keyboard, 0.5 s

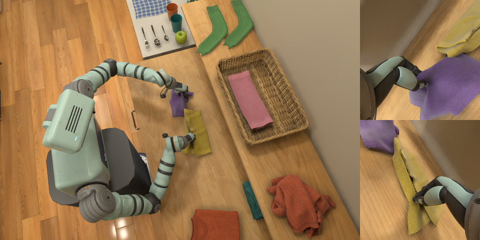R 2 1307 412, 1 100 1, 80 -2 60, 0, tips 11 39 104, 18 36 103, 2 46 107. L -30 1279 676, 4 100 0, -100 4 -8, 3, tips 13 -27 105, 18 -43 106, 4 -43 106. Base. Camera 2130, -3 93 38, 100 4 0

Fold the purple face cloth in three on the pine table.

R> r20 w2 i1 e1 l1 z64 thumb -7 -77 24 index 4 64 18 middle -1 47 9 L> d1 f2 s6 x3
